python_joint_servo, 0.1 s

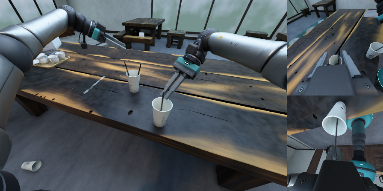R joints 94 10 -96 51 -40 97 -110, 407 54 212, -55 43 -72, -49 -86 -14, 8. L joints 96 54 -82 46 133 -72 -68, 592 315 303, 53 -64 -56, -81 -58 -9, 50. Torso joints 196. Camera 90 28 474, 71 25 -65, 33 -94 0
right.servo_j([1.648, 0.168, -1.667, 0.895, -0.703, 1.688, -1.921])
right.gripper.move(0.008)
left.servo_j([1.671, 0.936, -1.440, 0.802, 2.313, -1.250, -1.194])
left.gripper.move(0.050)
torso.move(0.196)

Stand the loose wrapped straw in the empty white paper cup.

right.servo_j([1.621, 0.157, -1.674, 0.872, -0.722, 1.678, -1.946])
right.gripper.move(0.009)
